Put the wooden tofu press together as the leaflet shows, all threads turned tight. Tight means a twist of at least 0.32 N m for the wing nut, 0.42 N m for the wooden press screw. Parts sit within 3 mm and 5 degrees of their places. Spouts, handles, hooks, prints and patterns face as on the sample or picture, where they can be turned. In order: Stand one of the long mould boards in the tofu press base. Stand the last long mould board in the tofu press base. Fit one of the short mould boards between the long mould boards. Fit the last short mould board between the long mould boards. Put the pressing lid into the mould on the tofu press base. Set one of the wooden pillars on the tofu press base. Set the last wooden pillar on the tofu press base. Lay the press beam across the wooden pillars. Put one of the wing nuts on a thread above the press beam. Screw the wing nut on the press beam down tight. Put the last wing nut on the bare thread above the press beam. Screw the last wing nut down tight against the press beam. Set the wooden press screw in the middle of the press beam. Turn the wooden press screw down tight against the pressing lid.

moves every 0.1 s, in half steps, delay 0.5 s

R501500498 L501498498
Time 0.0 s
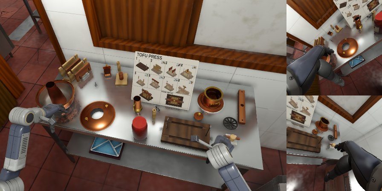C552 R574721344500600503558498581096t515488623i521606624m504606625r487607622l472604602e604706266 L391721382500600500474500404096t515512623i521394624m504394625r487393622l472396602e363716298

hold
Li501500500r500511501l500502501
R500498496 Li502500500m501500500r500542494l502524507
R500498496 L500498496i502500500m502500500r502563467l506554496
Lr503550448l507560468
Ll505537455
Ll501510465
Ll500500486
Lr500499495l500499495
R501494498 L501494498l500499497
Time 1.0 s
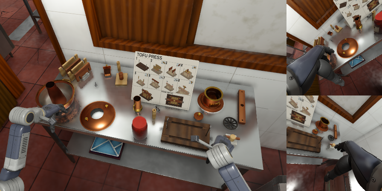C552 R574721344499600503558498581096t515488623i521606624m504606625r487607622l472604602e604706266 L391721382500600500474500404096t515512623i523395624m505394625r488439612l474425609e363716298

R501482498e499484502 L501482498r500500498l501500498e501482503
R499466497e499468502 L502466497r500500499l500500499e501468503
R500456496e499460502 L500454496e502460504
R500452496e499458502 L500452496e502456504
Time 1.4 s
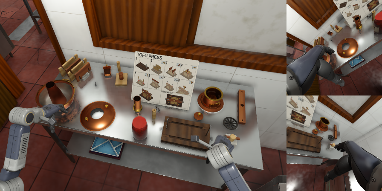C552 R574721344500600503558498581096t515488623i521606624m504606625r487607622l472604602e604706266 L391721382500600500474500404096t515512623i523394624m506394625r490461570l478462562e363716298

R502452497e499456502 L501452498e501454503
R501462498e499462502 L501460498e501462503
R501470498e499470502 L501468498e502470501
R501462498e499464502 L501462498e502464501
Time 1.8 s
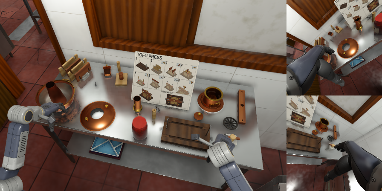C552 R574717344500600503558498581096t515488623i521606624m504606625r487607622l472604602e604702266 L391717382500600500474500404096t515512623i523394624m506394625r490460567l479461560e363712298

R500460496e500460500 L501460498e500458500
R500470496e501466498 L500468496e501466498
R500486496e501482498 Le502484501
R501496498
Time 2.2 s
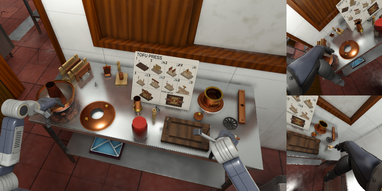C552 R574707344499600503558498581096t515488623i521606624m504606625r487607622l472604602e604691267 L391706382500600500474500404096t515512623i523394624m506394625r490460566l478461560e363701299

hold
hold
hold
hold
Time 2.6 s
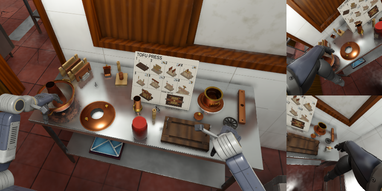C552 R574700344500600503558498581096t515488623i521606624m504606625r487607622l472604602e604685266 L391700382500600500474500404096t515512623i523394624m506394625r490460566l478461560e363695298

B501503499
B502509498
B504516496
B507522494
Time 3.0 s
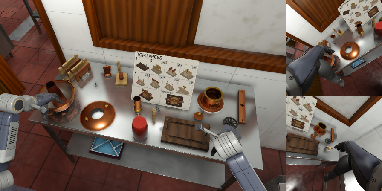C552 R574700344500600503558498581096t515488623i521606624m504606625r487607622l472604602e604684266 L391700382500600500474500404096t515512623i523394624m506394625r490460566l478461560e363695298

B509529492
B510535490
B512540489
B514545488
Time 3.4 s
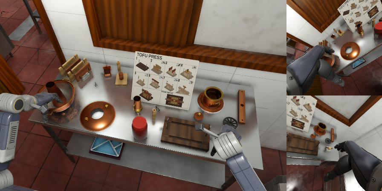C552 R574700344499600503559498581096t515488623i521606624m504606625r487607622l472604602e603684267 L390699382500600500473500404096t515512623i523394624m506394625r490460566l478461560e362695299

B515550487
B516554485
B517557484
B518560483
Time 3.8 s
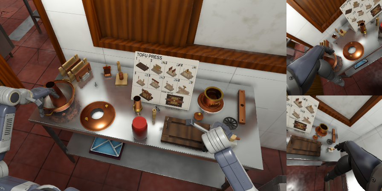C552 R566700349499600503560498580096t515488623i521606624m504606625r487607622l472604602e593684270 L383699391500600500471500404096t515512623i523394624m506394625r490460566l478461560e352695309

B519563483
B520565483
B520565482
B520565482
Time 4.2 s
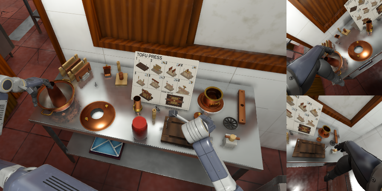C552 R551700357500600503564498577096t515488623i521606624m504606625r487607622l472604602e575684278 L370699407500600500467500406096t515512623i523394624m506394625r490460566l478461560e337695326

B519565482
B519564483
B519561483
B518559484
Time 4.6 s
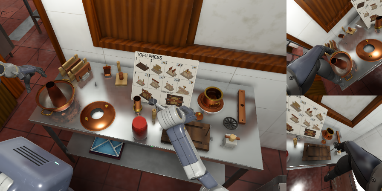C552 R533699369500600503568498574096t515488623i521606624m504606625r487607622l472604602e553684288 L355699428500600500462500407096t515512623i523394624m506394625r490460566l478461560e317695349

B517556484
B516552485
B514548487
B512543489
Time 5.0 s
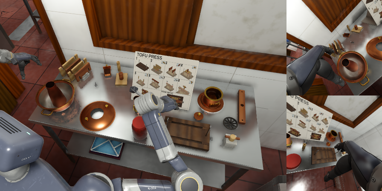C552 R515699382500600503571498570096t515488623i521606624m504606625r487607622l472604602e531684300 L340700451500600500457500410096t515512623i523394624m506394625r490460566l478461560e299695373

B511538490
B510532491
B508526493
B505519495
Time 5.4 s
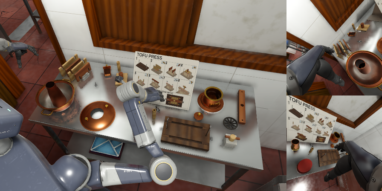C552 R498699396500600503575498566096t515488623i521606624m504606625r487607622l472604602e508684314 L328700474500600500452500412096t515512623i523394624m506394625r490460566l478461560e281695400

B503512496
B502506498
hold
hold
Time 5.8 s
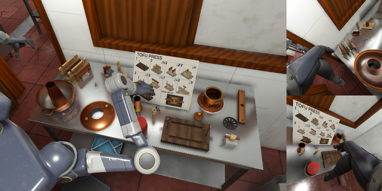C552 R490699403501600503577498564096t515488623i521606624m504606625r487607622l472604602e499684320 L321700485500600500450500413096t515512623i523394624m506394625r490460566l478461560e274695411

hold
hold
hold
hold
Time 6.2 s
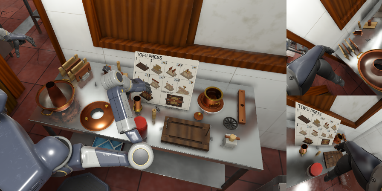C552 R486699406501600503578498563096t515488623i521606624m504606625r487607622l472604602e495684322 L319700490500600500449500414096t515512623i523394624m506394625r490460566l478461560e271695417

hold
hold
L506508506501492498500t500498501i500503501m500502500
L511522518502484497500t500490501i500513501m500510500
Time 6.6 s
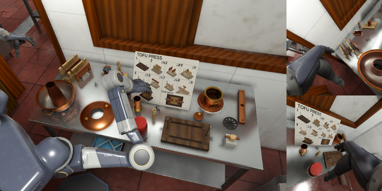C552 R487699406500600503578498563096t515488623i521606624m504606625r487607622l472604602e495684323 L319699490500600500449500414096t515512623i523394624m506394625r490460566l478461560e271695417

L515534527501476494500t500489501i500514501m500512500
L516540532502470492500t500487501i501511500m500512500
L519544536503468490500t500488500i501510500m500512500
L520546537503466490500t500488500i500511500m500512500
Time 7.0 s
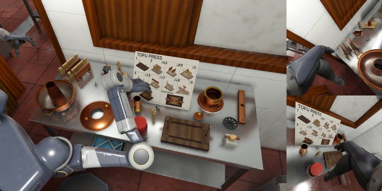C552 R487699406500600503578498563096t515488623i521606624m504606625r487607622l472604602e495684323 L319700490500600500449500414096t515512623i523394624m506394625r490460566l478461560e271695417

L519546539503464490500t500489500i500511500m500512500e516520512
L519546539505464491500t500489500i500511500m500512500
L519546539505464491500t500490500i500512500m501512500
L522548538503464490500t500491500i500513500m501512500
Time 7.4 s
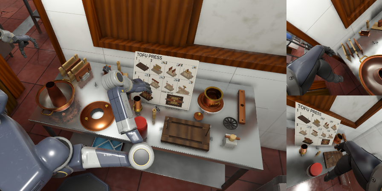C552 R487699406500600503578498563096t515488623i521606624m504606625r487607622l472604602e495684323 L322707496504600501465502406078t515500624i523409626m506406625r490460566l478461560e272699418

L521548540503464490500t500490500i500506500m500507500
L521548540502466492500t500491500i500505500m500505500
L520546537502466492500t500496499i499504499m500503499
L520548537503464490500t501484495i499510497m499511497r500499498l501500498e537514523
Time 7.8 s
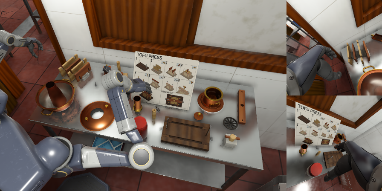C552 R487699406500600503578498563096t515488623i521606624m504606625r487607622l472604602e495684323 L327717505511599505491506401049t515486625i524423626m506422625r490460566l478461560e276704421

L520548537505464491500t500496499i500502499m500502499r500499500l501500500
L522546538505464491500t501487496i499505498m500505498r500500498l500500498
L521546540503464490500t499507503i501495502m500496502r500500501l500500501
L521548540503464490500
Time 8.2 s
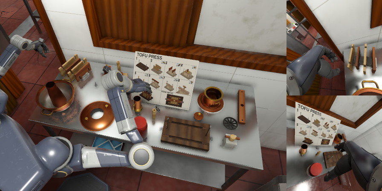C552 R487699406500600503578498563096t515488623i521606624m504606625r487607622l472604602e495684323 L332728515516598510518507402026t515474625i524434626m506433625r490460566l478461560e283709425

L522548538503464490500
L522546538503464490500t500503500i500498500
L520546537502464492500
L520548537502466492500
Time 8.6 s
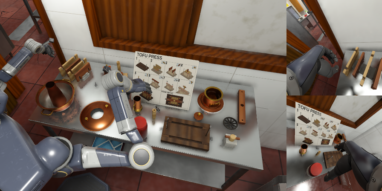C552 R487699406500600503578498563096t515488623i521606624m504606625r487607622l472604602e495684323 L336739524519597517544507410009t516464622i523440624m506439624r490459565l479461559e292713430

L521548540505466491500
L519548536505468491500
L513542521503478495500
L505532507501488498500
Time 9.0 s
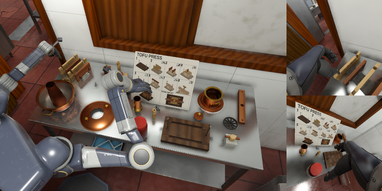C552 R487699406500600503578498563096t515488623i521606624m504606625r487607622l472604602e495684323 L341750534520595524567504426020t515471625i524436626m506436625r490459566l479461560e305715436

L500514500
L498502496
hold
hold
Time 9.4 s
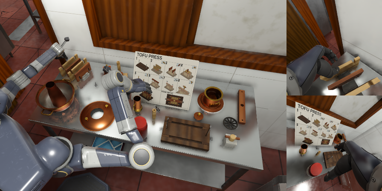C552 R487699406500600503578498563096t515488623i521606624m504606625r487607622l472604602e495684323 L346762544519593531585500447020t515471624i524435625m506436625r490459566l479461560e326712442

hold
hold
L500496496
L498496495
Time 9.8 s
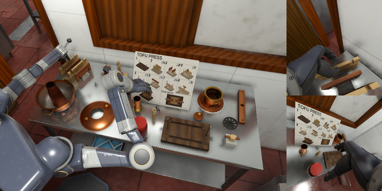C552 R487699406500600503578498563096t515488623i521606624m504606625r487607622l472604602e495684323 L347765544519593532586500450020t515471624i524435625m506436625r490459566l479461560e328712442

hold
hold
hold
L498510495
L498520495
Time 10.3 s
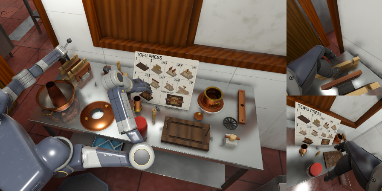C552 R487699406500600503578498563096t515488623i521606624m504606625r487607622l472604602e495684323 L347765544519593532586500450020t515471624i524435625m506436625r490459566l479461560e328712442

L498526495
L498528496
L498526496
L500518496
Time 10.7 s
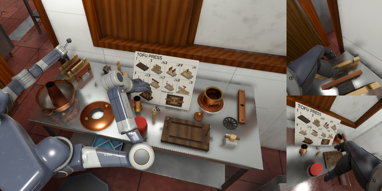C552 R487699406500600503578498563096t515488623i521606624m504606625r487607622l472604602e495684323 L347766544519593532586500450020t515471624i524435625m506436625r490459566l479461560e328712441

L500508496
L498502496
hold
hold
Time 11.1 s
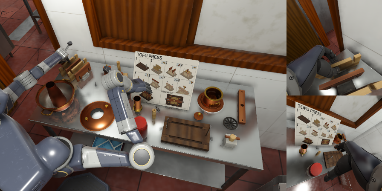C552 R487699406500600503578498563096t515488623i521606624m504606625r487607622l472604602e495684323 L346772544518593532586500450020t515471624i524435625m506436625r490459566l479461560e329714441

Lt500496500i500504500m500505500
Lt500495500i500505500
Li500505500m500506500
Lt500496500i500505500m500506500
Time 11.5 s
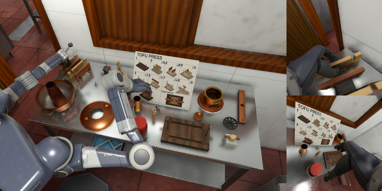C552 R487699406500600503578498563096t515488623i521606624m504606625r487607622l472604602e495684323 L346774544518593532586500450020t515471624i524435625m506436625r490459566l479461560e331714441

Lt500499500i500505500m500506500
Lt500501500i500506500m500500499
Lt500496499i500501499m500502498
Lt501490498i499501499m500504498r500500499l500500499
Lt501486496i499503498m500506498r500500497l501500497
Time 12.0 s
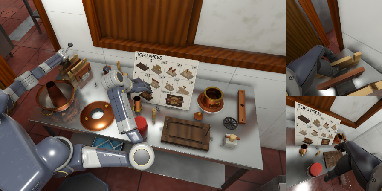C552 R487699406500600503578498563096t515488623i521606624m504606625r487607622l472604602e495684323 L346774544519593532586500450011t515467624i524440625m506441626r490459566l479461560e331714441

Li499505498m500507497
Lt501488496i499506498r500500497l501500497
Lm499508497r500500497l500500497
hold
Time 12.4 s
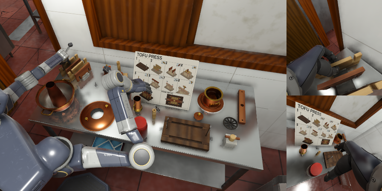C552 R487699406500600503578498563096t515488623i521606624m504606625r487607622l472604602e495684323 L346774544518593532586500450010t515468625i524443626m506443625r490459566l479461560e331714441

Lr500500497l500500498
Lm500507497l500499498
L500496496r500499497l500499498
L500486496
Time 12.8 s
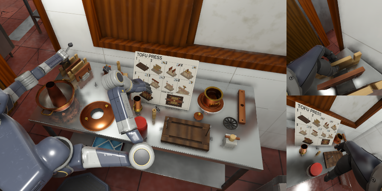C552 R487699406500600503578498563096t515488623i521606624m504606625r487607622l472604602e495684323 L346774544518593532586500450008t515466624i524443625m507443625r490460562l479461556e331714441

L499472497
L498456496r499499498l500499499e482484504
L498442495501504498500
L498426496500514500500
L497412498500524500500
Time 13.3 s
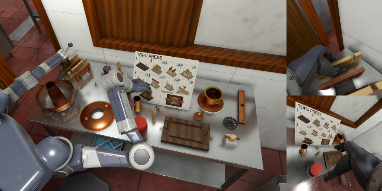C552 R487699406500600503578498563096t515488623i521606624m504606625r487607622l472604602e495684323 L347774544518593532586500450008t515466624i524443625m506444626r491459558l479460553e330714441

L497410498500528500500
L497418498500528500500
L499438497500522500500e478476506
L499460497501514498500
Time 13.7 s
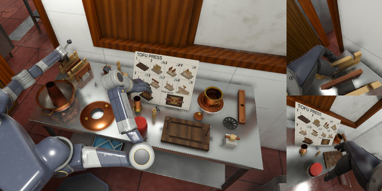C552 R487699406500600503578498563096t515488623i521606624m504606625r487607622l472604602e495684323 L347765544519593532586500449008t515466624i524443625m507444626r490458556l478459552e325712441

L499482497
hold
L501498498
hold
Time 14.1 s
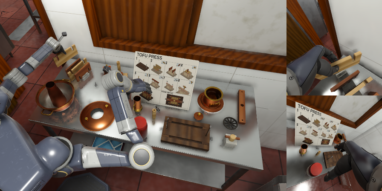C552 R487699406500600503578498563096t515488623i521606624m504606625r487607622l472604602e495684323 L346747544524593528574501433008t515466624i524443625m507444626r490458556l478459551e316709441

L499496497500500500500
B502494500
B505484500
B509472499
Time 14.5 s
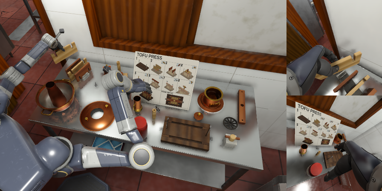C552 R487699406500600503578498563096t515488623i521606624m504606625r487607622l472604602e495684323 L346742544527593527570500429008t515466624i524443625m507444626r490458556l478459551e313707442

B512462499
B515453499
B518446499
B519441498
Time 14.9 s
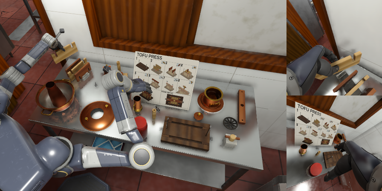C552 R488699406501600503578497563096t515488623i521606624m504606625r487607622l472604602e498684322 L348742544527593526570500429008t515466624i524443625m507444626r490458556l478459551e317707441

Li499504498m499508496r500499499l500499499 B519439499
B519439499
B519441499
B518446498
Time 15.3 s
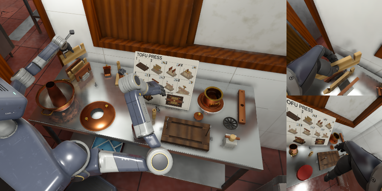C552 R507700401500600503578498563096t515488623i521606624m504606625r487607622l472604602e512685318 L367742539527593526570500428008t515466624i524443625m507444626r490458556l478459551e331707438

B516452499
B513460499
B510469499
B506481499
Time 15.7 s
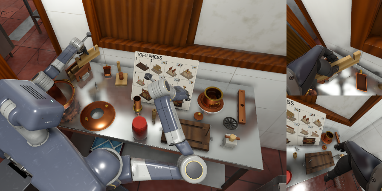C552 R535699394500600503578498563096t515488623i521606624m504606625r487607622l472604602e539684312 L395742533527593526570500428008t515466624i524443625m506444625r490457555l478458550e358707432

B502492500
hold
hold
hold
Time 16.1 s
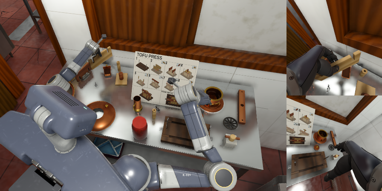C552 R557700389500600503578498562096t515488623i521606624m504606625r487607622l472604602e561684306 L417742528527593526569501428008t516466624i524443625m506444625r490457555l478458550e381707427

hold
hold
hold
hold
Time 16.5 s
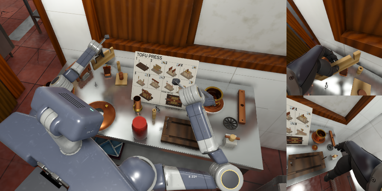C552 R558699388500600503578498562096t515488623i521606624m504606625r487607622l472604602e566684305 L420742527527593526569500428008t516466624i524443625m506444625r490457555l478458550e386707425

Lt499488496i499505499
hold
R499498497 L499496497
R508500493503500502500 L502480497
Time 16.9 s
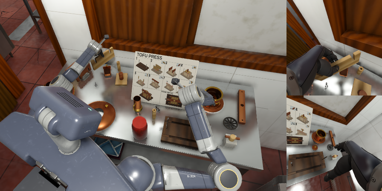C552 R559700388500600503578498562096t515488623i521606624m504606625r487607622l472604602e566684305 L420742528527593526569500428008t516466624i524443625m506444625r490457555l478458550e386707426

R519502488509502505500 L503460495
R530504480513502510500 L505438491
R537506475516502512500 L509422489500502500500
R543508474520502514500 L521410480500506500500
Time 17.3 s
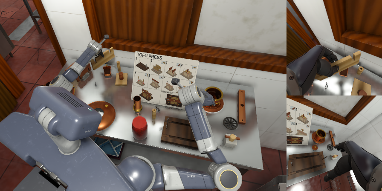C552 R559699388500600503578498562096t515488623i521606624m504606625r487607622l472604602e566684305 L420742527527593526569500428008t515466624i524443625m506444625r490457555l478458550e386707426

R545508473522502515500 L532404472500508500500e506454510
R548508472521504516500 L544408463500508500500
R551508471521504516500e485544462 L554416453500510500500
R550508473522504515500e482544462 L566430445500514500500
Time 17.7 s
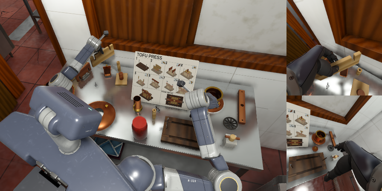C552 R563700386495599510579497561096t515488623i521606624m504606625r487607622l472604602e566688300 L421732527527593526569500428008t515466624i524443625m506444625r490457555l478458550e386704426

R548510472522504515500e480548470 L570442441500516500500
R546510471522502515500e480544475 L575456437500516500500
R545510473522502515500 L579464434498516499500
R547508474522504515500 L581472434498516499500
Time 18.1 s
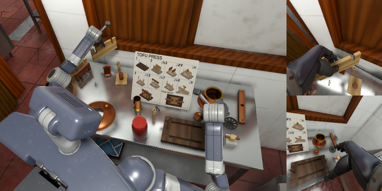C552 R573702381484595525581498559096t515488623i521606624m504606625r487607622l472604602e564700290 L429713521528593525565500424008t515466624i524443625m506444625r490457555l478458550e386695428

R547510474521504516500 L582480432500516500500e530492503
R545510473521502516500 L582488432500518500500
R545508473520502514500 L582492432500518500500
R542508475520504514500 L582496432498518499500
